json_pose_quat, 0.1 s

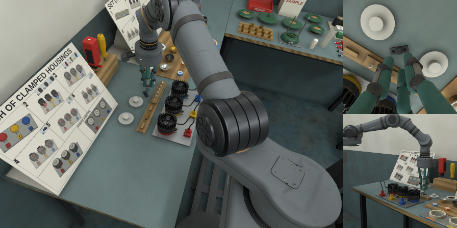R 493 -435 850, -1 1 -100, 97 -23 -1, 20. Base. Camera 272 210 1521, 10 -62 -78, -96 -28 10
{"arm": {"position": [0.493, -0.435, 0.850], "rotation": [0.006, -0.785, -0.620, 0.002], "gripper": 0.020}, "base": [0.000, 0.000, 0.000]}

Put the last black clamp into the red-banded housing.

{"arm": {"position": [0.493, -0.437, 0.846], "rotation": [-0.002, -0.793, -0.609, 0.001]}}
